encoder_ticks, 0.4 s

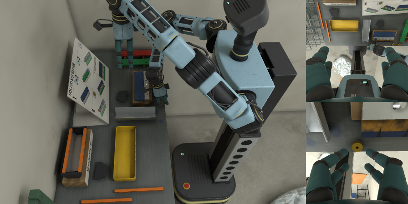R joints 73 48 -104 118 -99 77 -19, 308 -152 43, -25 0 -97, 1 -100 0, 36, tips 19 -26 131, 19 26 131, -19 25 131, -19 -25 131. L joints 137 -6 -112 34 -41 115 -48, 475 17 544, 0 0 -100, 0 -100 0, 112, tips 19 66 131, 19 -66 131, -19 -66 131, -19 66 131. Torso joints 788. Base. Camera 417 683 1125, -4 -60 -80, -100 5 1
2878,2593,862,3392,919,2923,1835,36,19,-26,131,19,26,131,-19,25,131,-19,-25,131,3611,1976,771,2430,1578,3360,1497,112,19,66,131,19,-66,131,-19,-66,131,-19,66,131,788,0,0,2048

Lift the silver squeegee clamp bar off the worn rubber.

2937,2693,944,3472,1016,2959,2028,36,19,-26,131,19,26,131,-19,25,131,-19,-25,131,3611,1975,771,2427,1578,3360,1496,112,19,66,131,19,-66,131,-19,-66,131,-19,66,131,788,0,0,2048
